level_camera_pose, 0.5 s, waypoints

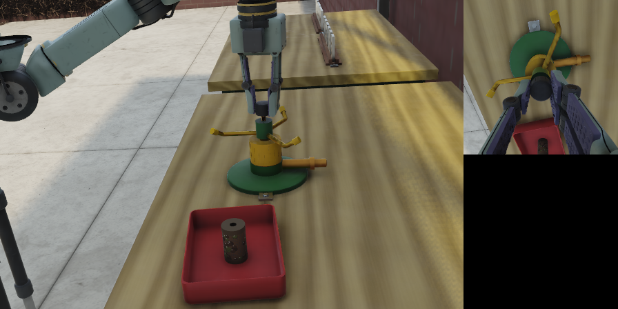R 30 288 852, 0 100 0, 97 0 -26, 26. Base. Camera 431, -3 41 91, 100 8 0
R508572463500600500597500474026 B500500500

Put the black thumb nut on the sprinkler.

R508574463500600500597500475016
